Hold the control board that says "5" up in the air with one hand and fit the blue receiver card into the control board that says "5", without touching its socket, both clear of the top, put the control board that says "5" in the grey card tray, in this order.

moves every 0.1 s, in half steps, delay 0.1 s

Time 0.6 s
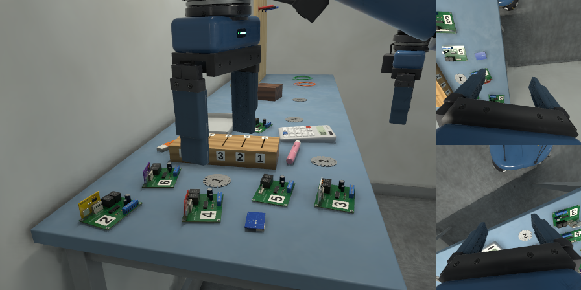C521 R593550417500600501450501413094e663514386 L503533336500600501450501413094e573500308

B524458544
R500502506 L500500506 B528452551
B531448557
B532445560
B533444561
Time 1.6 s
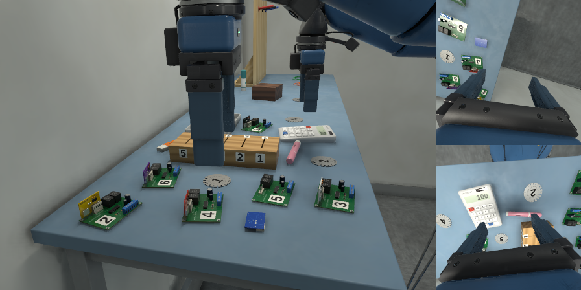C521 R552551445500600500489500401094e632514441 L502533336500600500489500401094e577500334

B521464539
B516471531
B510480522
B505489512
hold
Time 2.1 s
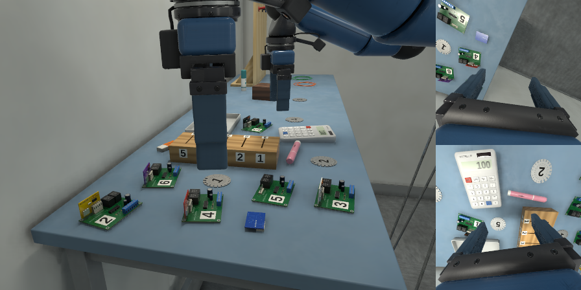C521 R538551450500600500501500400094e615514457 L501533335500600500501500400094e577500344

hold
hold
hold
hold
hold
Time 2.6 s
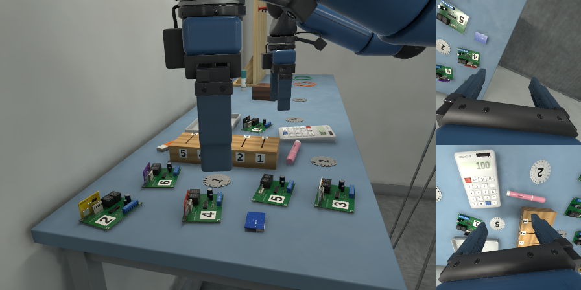C521 R538551449500600500501500400094e615514457 L501533334500600500501500400094e577500344

hold
hold
hold
hold
R497500488500502500500
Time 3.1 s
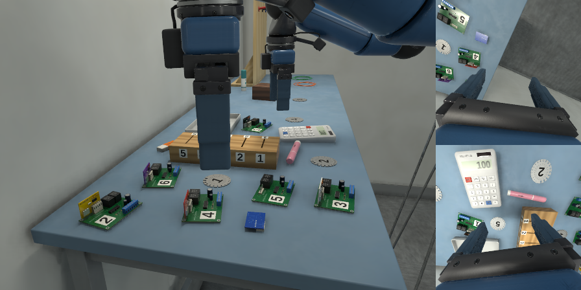C521 R538551449500600500501500400094e615514457 L501533334500600500501500400094e577500344

R494500474500504500500
R489500453500508500500
R485500431500514500500
R482502411500516500500
R481504399500518500500
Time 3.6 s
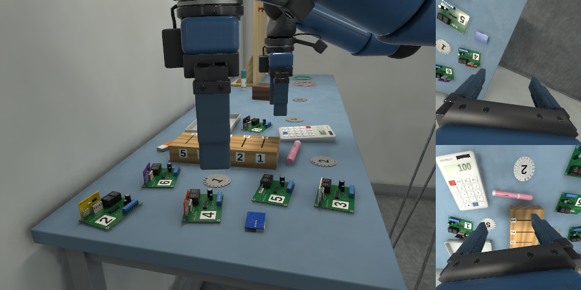C521 R535551434500600501491501400094e609513454 L501533335500600500501500400094e577500344

R479506394498518500500
R477508396498518500500
R477514398498518500500
R479518398498518502500
R481528400498518502500
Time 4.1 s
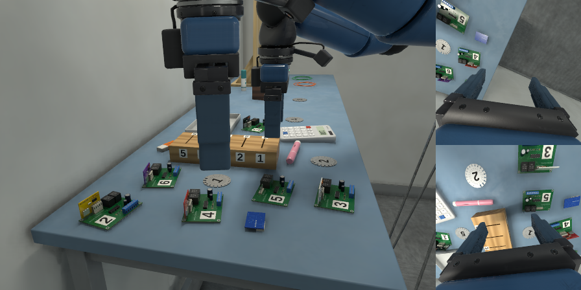C521 R529554408500600500476501403094e599510446 L501533334500600500501500400094e577500344

R480536406498516500500
R485544429498512500500
R491548455500508502500
R495536480
R498518494498502500500
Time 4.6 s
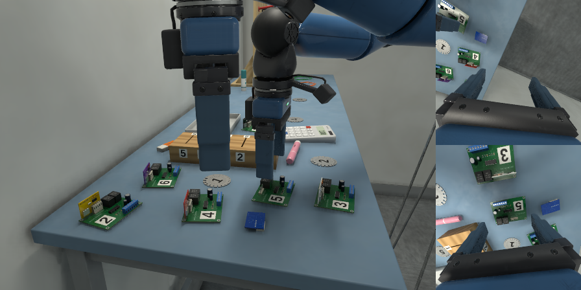C521 R525566388500600501464501407094e590504434 L501533334500600500501500400094e577500344

hold
R500502502
hold
hold
hold
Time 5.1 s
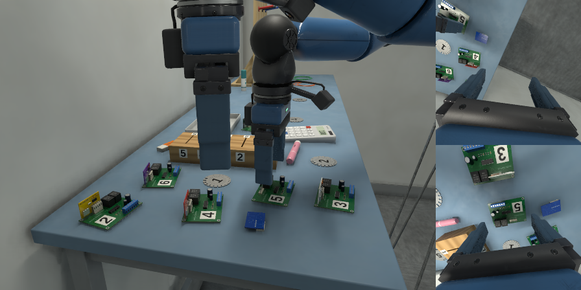C521 R525567388500600500464500407094e590504434 L501533334500600500501500400094e577500344

R500504500
R500508500
R500516500
R500524500500498500500
R500532500
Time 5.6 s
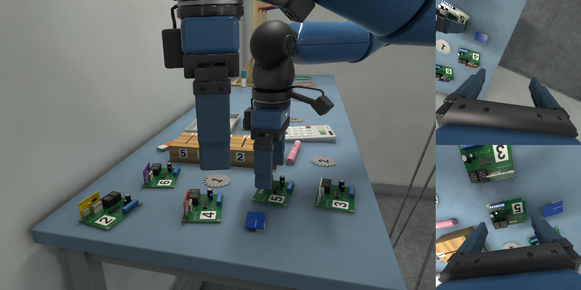C521 R525570388500600500464500407094e590504434 L501533335500600500501500400094e577500344

R500534500
R500530500
R500524500
R500514500
R500506500
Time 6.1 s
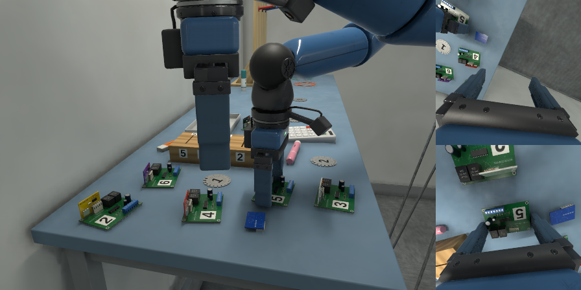C521 R525578388500600500465500406094e589503433 L501533334500600500501500400094e577500344

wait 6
R500502500500500500460
R500502500500500500460
R500502500500500500460
hold
R500502502500500500460
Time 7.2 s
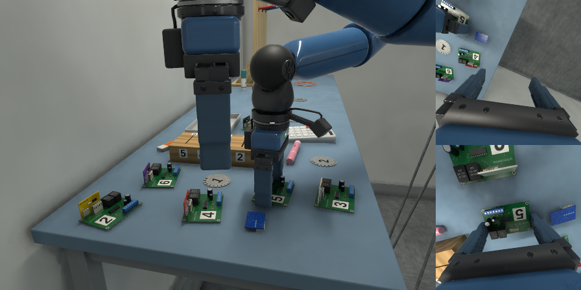C521 R525578388500600500465500406090e589503433 L501533334500600500501500400094e577500344

R500502502500500500490
R500502500500500500490
R502502500500500500490
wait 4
R500496500
R500488502
R498476502500498500500
R500466502498496500500
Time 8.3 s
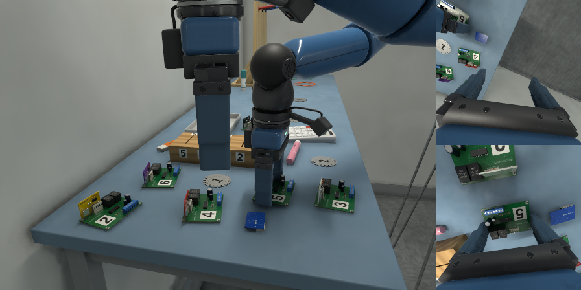C521 R525576388500600500465500406089e589504434 L501533334500600500501500400094e577500344

R500456502494486500500
R498452504490474501500 L502500502500500500460
R496452506484460503500 L504510506
R494454506480450503500 L505522514500502500500
R493456510478446507500 L512540531500506500500
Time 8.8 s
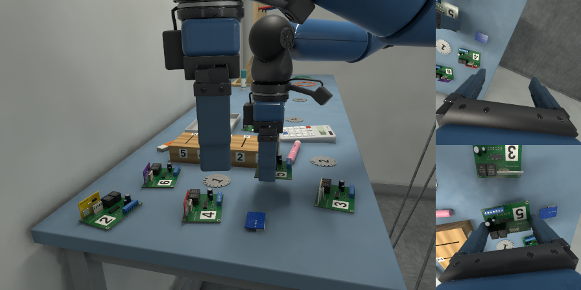C521 R524564389500599490489490401089e592506439 L502535335500600500501500400087e578501345

R491456513477444509500 L517556547500508500500
R491458517477444511500 L524564564500512500500
R489458521477446515500 L529566576500516500500
R486462525477446517500 L529568580500516500500
R486466527477446519500 L529566578500516502500
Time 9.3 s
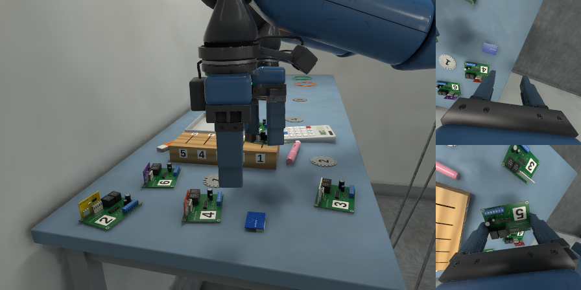C521 R521552394500595468542471414089e593508446 L508551351501600500490500401054e587506352

R484470529476446522500 L524562562500512502500
R482474533476448524500 L517554543500508500500
R482478535478450527500 L509536523
R480480535478452529500 L501520508
R480484535476452530500
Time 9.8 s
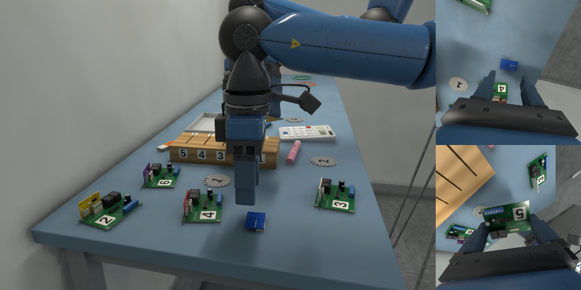C521 R516545403500585448584471453089e593508452 L512565364500600499482499402054e592508355

R480486537476454532500 L500500500
R481488539478458535500
R481490539480462533500
R484494535486472525500
R486496527491482517500
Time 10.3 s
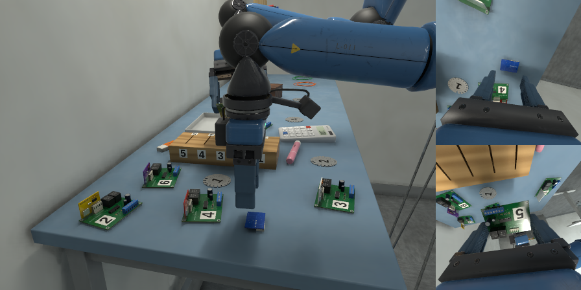C521 R511542413501573431600494495089e590508457 L512566364500600500482500402054e592508355

R493498516
R497500508498498502500
hold
hold
R500498500
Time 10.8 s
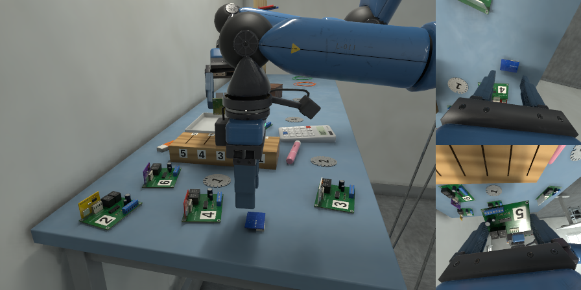C521 R510542417501571429600500501089e589507458 L512566364500600500482500402054e592508355

hold
L500500500
L500504500
L500508500
L500516500
L502524500
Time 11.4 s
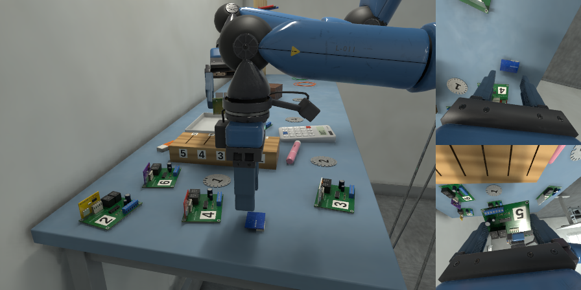C521 R509542417501571429600500501089e589507458 L512568364500600500482500402054e592508355

L502530500
L502534500
L500530500
L500522500
L500512500
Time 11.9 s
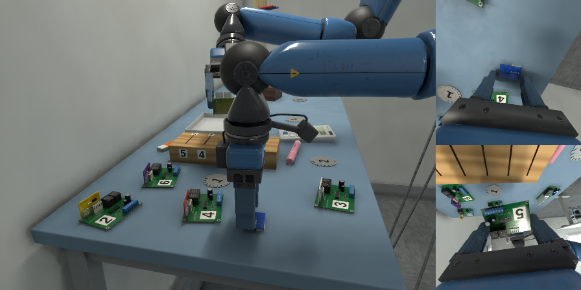C521 R509542417501571429600500501089e589507458 L512576364500600500482500402054e591508355

L500506500
hold
hold
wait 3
L500500498
L500500498500500500460
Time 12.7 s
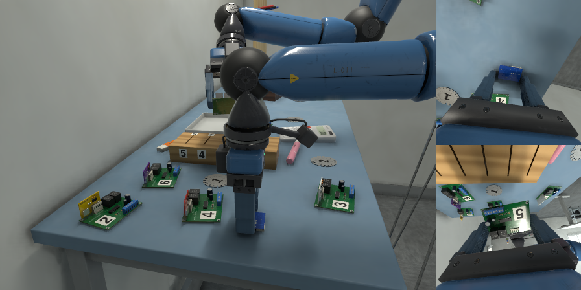C521 R509542417501571429600500501089e589507458 L512577364500600500482500402054e591508355

L500500500500500500460
L502500500500500500460
L502500500500500500460
L500500500500500500490
L500500500500500500490
L500500500500500500490
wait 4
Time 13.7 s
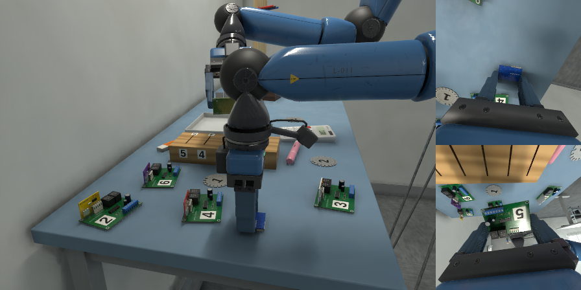C521 R509542417501571429600500501089e589507458 L512577364500600500482500402044e591508355

hold
L500490500
L500480500
L502464502502502500500
L502448506504504500500
L501434510508514501500
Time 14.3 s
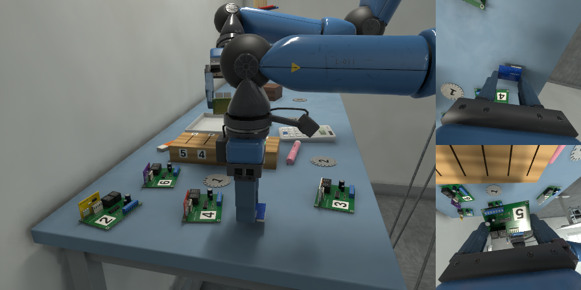C521 R509542417501571429600500501089e589507458 L512570365500600501480501402044e592508355

L501428516514524501500
L500426524520536503500
L500426532526546506500
L502428536528550508500
L501430540529550510500
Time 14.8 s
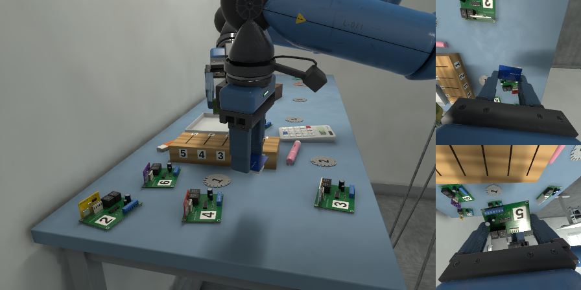C521 R509542417501571429600500501089e589507458 L513551371499598518451516414044e592508354

L501434546531550514500
L503436552531550518500
L502438556529548520500
L502440560529548522500
L502446564530546526500
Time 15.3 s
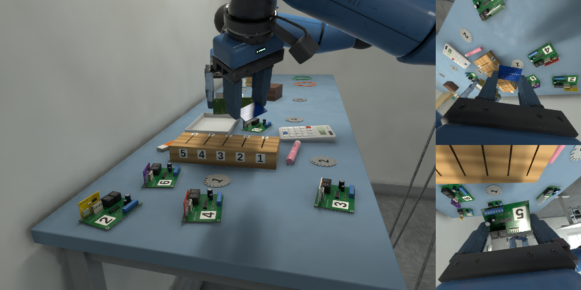C521 R509542417501571429600500501089e589507458 L513533385499589545415523453044e590507353

L504452568530544528500
L503458570528540530500
L503464574526534528500
L503476576521526521500
L503490576513516515500
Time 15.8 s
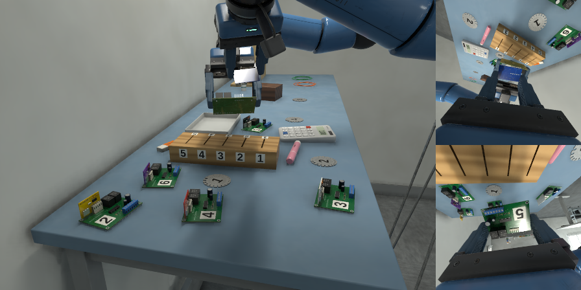C521 R509542417501571429600500501089e589507458 L514521406500573568400504495044e589506356

L501510572507508509500
L502528564
L501536550
L500534534
L501524518
